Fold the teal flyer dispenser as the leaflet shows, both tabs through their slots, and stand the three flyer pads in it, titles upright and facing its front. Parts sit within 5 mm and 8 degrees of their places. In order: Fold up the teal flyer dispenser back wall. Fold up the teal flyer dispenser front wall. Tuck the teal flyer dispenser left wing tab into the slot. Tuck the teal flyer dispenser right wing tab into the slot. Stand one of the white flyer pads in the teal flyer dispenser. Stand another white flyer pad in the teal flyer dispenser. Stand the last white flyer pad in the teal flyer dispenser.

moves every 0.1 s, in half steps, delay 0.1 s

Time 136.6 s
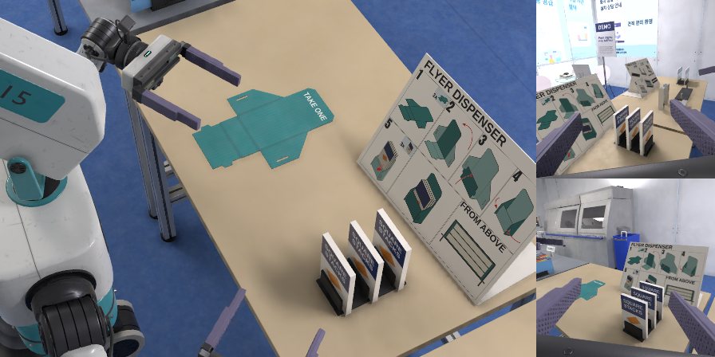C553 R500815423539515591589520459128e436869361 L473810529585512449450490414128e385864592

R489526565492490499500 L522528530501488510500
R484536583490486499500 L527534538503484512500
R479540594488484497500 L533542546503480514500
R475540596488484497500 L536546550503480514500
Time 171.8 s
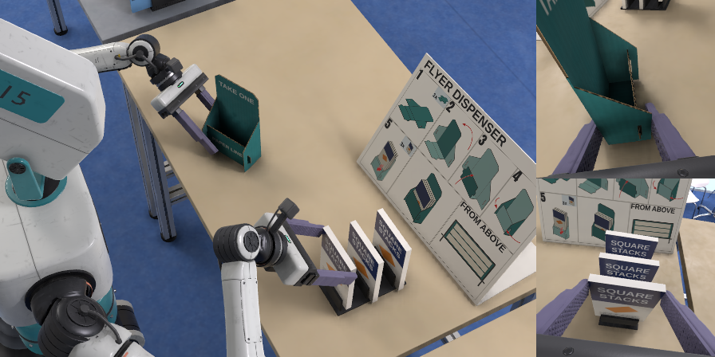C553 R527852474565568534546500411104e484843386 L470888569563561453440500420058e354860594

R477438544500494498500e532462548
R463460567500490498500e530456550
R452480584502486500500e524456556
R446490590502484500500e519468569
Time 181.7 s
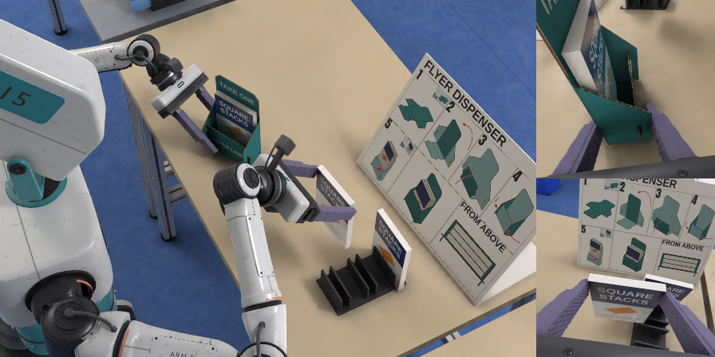C553 R524837500563566541555500417104e494824403 L470888569563562453440500420058e354860594

R430492581502484500500
R430492581500484500500e503478572
R430490583500486500500e500478578
R430490583502486500500
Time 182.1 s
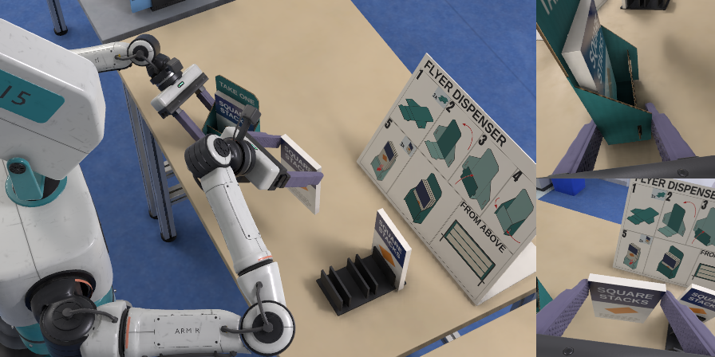C553 R508836518558566549565500424104e495821419 L470888569563562453440500420058e354860594

R430492581502484500500
R430492581500484500500
R430492581500486500500
R430496581502488500500
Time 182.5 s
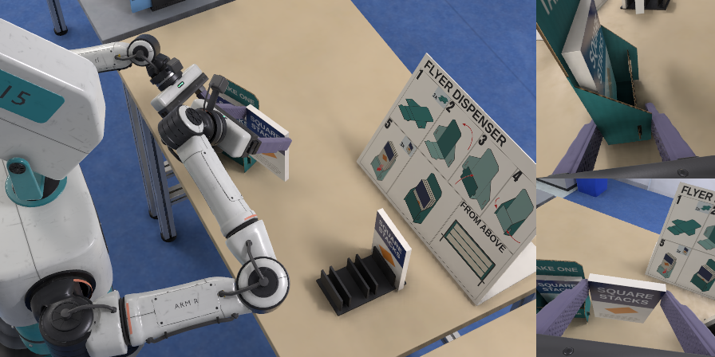C553 R492834537552566555573500431104e493818437 L470888568563562453440500420058e354860594

R432500581502488500500
R436504579500490500500
R441508575500492500500
R454506558502494500500
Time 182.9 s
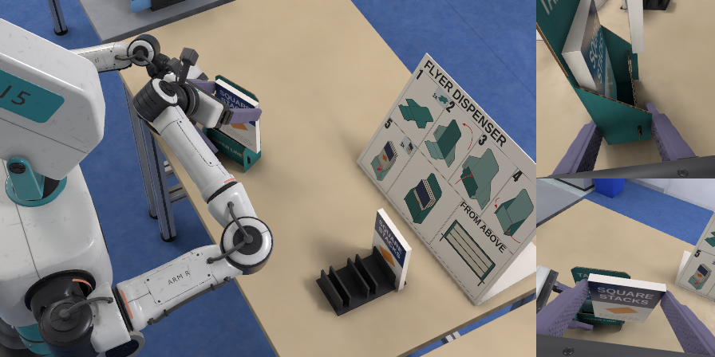C553 R477835554547566558578500437104e486815454 L470888568563562453440500420058e354860594

R469504538502496500500
R485502519
hold
hold
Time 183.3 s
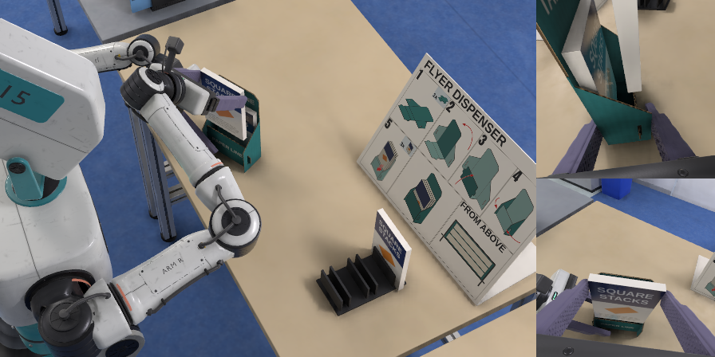C553 R471836561546566560579500439104e481814463 L470888569563562453440500420058e354860594

hold
R507510510
R513522517
R515532519
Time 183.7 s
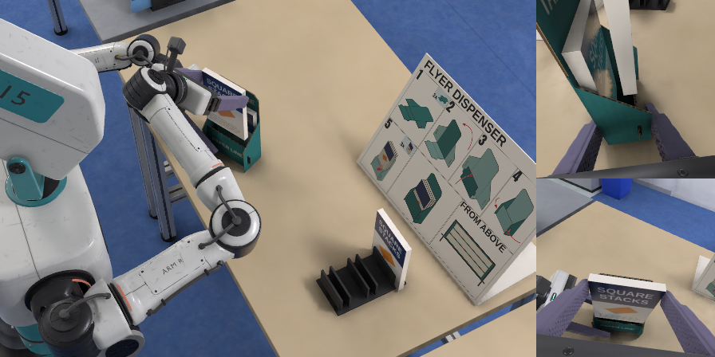C553 R472837563546566560579500439104e481815463 L470888569563562453440500420058e354860594

R513538517
R509548511
R502556504
R500558502
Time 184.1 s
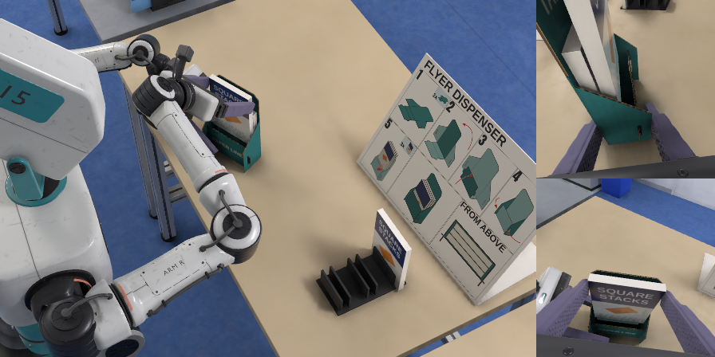C553 R475847566546566560579500439104e481819463 L470888569563562453440500420058e354860594

R500556500
R502546500
R502532500
R500522500
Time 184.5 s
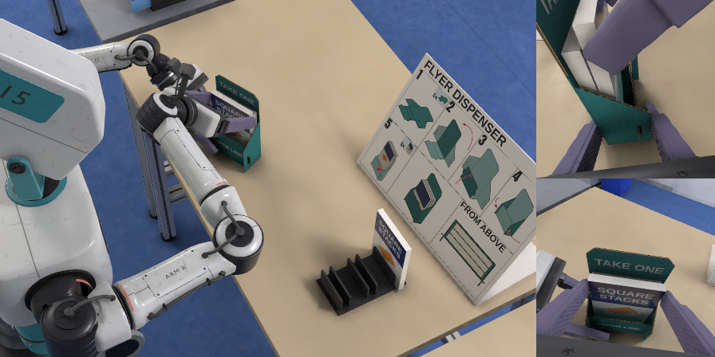C553 R475858566546566560579500439104e482826462 L470888569563562453440500420058e354860594

R500518500500500500516
R500510500
hold
hold
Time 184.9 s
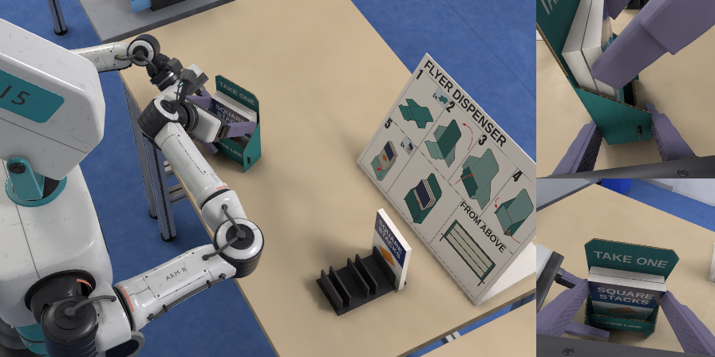C553 R475861566546565560579500439104e482828461 L470888569563562453440501420058e354860594

hold
hold
R500502502
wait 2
R500500500
hold
R498498498
R491488487
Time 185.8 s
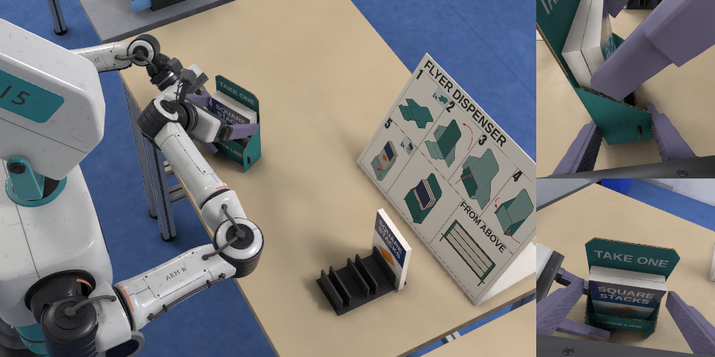C553 R475861566546566560579500439120e482828462 L470888569563562453440500420058e354860594

R486476473
R500468452
R525468432
R551478424
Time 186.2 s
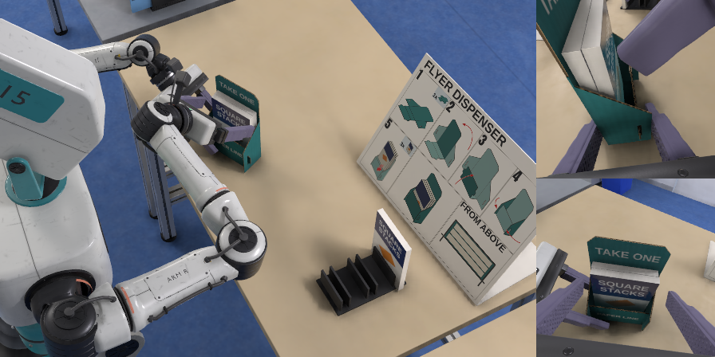C553 R473856560546565560579500439120e484826458 L470888569563561453440500420058e354860594

R569488425498502500508
R577492426498506500500
R579490426500510500500
R581490426500514500500
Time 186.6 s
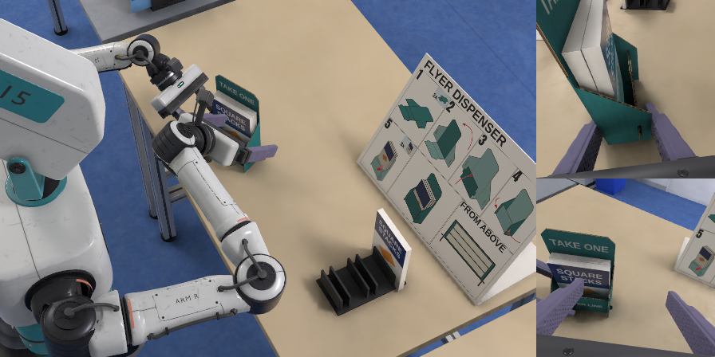C553 R487852543547565559578500438120e492826440 L470888569563562453440500420058e354860594

R583490426500516498500
R581490426500518498500
R581490424500520498500
R583488426502520498500e501490430
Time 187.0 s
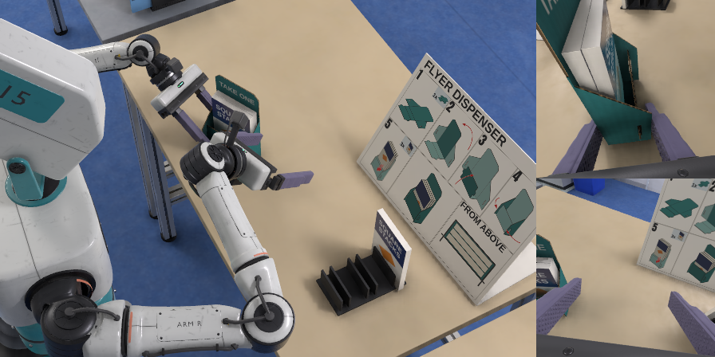C553 R505850526554565554571500429128e495826423 L470888569563562453440500420058e354860594

R581490426502520498500
R581492426500520500500
R581500424500518500500
R579508424500518498500
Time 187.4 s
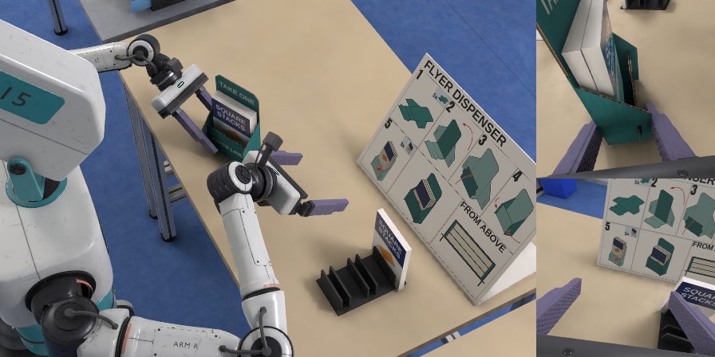C553 R523848509562564546559500419128e494825408 L470888569563562453440500420058e354860594

R577516426500516498500
R573526428500514500500
R565530433500512500500
R550526448500508498500
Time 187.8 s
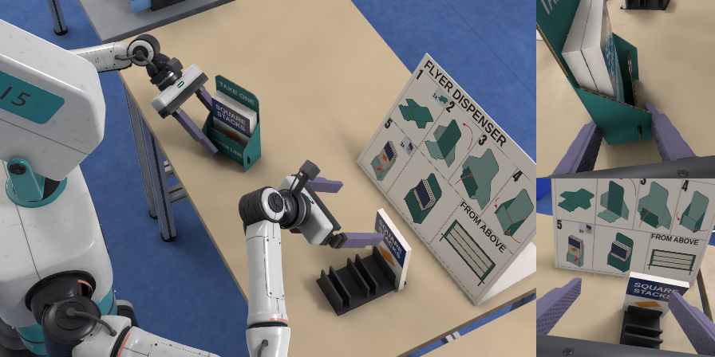C553 R540851493567563538549500413128e491828395 L470888569563562453440500420058e354860594

R534518465500504498500e488500473
R517510485500502500500
hold
R500502500
